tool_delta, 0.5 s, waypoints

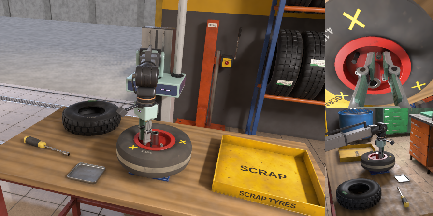R -39 453 793, 0 100 0, -60 0 80, 14. Base. Camera 586, 2 39 92, 100 -5 0

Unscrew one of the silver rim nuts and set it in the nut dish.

R498499509500500585500 B500500500
